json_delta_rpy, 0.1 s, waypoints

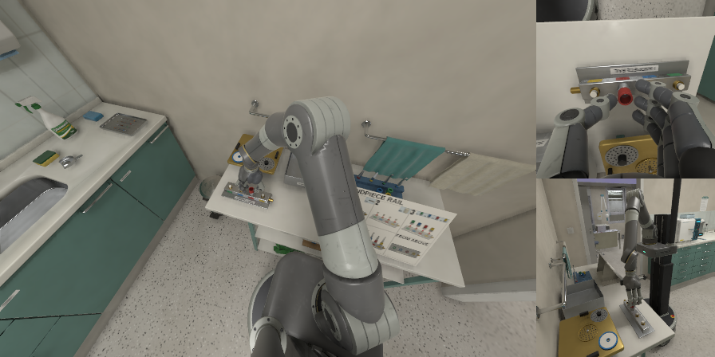R 450 426 104, 1 9 -100, 8 99 9, 28, tips 0 -27 176, 30 24 178, 0 25 178, -30 24 178. Base. Camera 8 180 904, 54 19 -82, 33 -95 0

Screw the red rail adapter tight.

{"arm": {"position": {"x": 1.8, "y": -0.2, "z": -0.2}, "rotation": {"roll": -0.1, "pitch": 0.5, "yaw": 26.0}, "grip": 0.19, "thumb": {"thumb_x": 0.0, "thumb_y": 0.2, "thumb_z": 0.7}, "index": {"index_x": 0.0, "index_y": -1.0, "index_z": -0.8}, "middle": {"middle_x": 0.0, "middle_y": 0.1, "middle_z": 0.1}, "ring": {"ring_x": 0.0, "ring_y": -0.4, "ring_z": 0.1}}}
